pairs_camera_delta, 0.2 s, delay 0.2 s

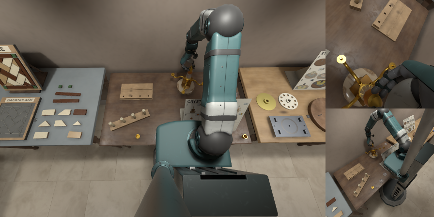R 196 -284 887, 59 40 70, -78 8 62, 24, tips 15 28 124, 25 64 125, 6 70 125. Base. Head 0 69. Camera 988, 0 -36 -93

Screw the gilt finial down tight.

position x=+1 y=-1 z=+1 rotation rx=+0.0 ry=+7.0 rz=+18.0 grip=-15 thumb thumb_x=+4 thumb_y=+30 thumb_z=-12 index index_x=-3 index_y=-14 index_z=-5 middle middle_x=+0 middle_y=-17 middle_z=-7 | base forward=+0 left=+0 turn_left=+0.0 | head pan=+0.0 tilt=-0.1
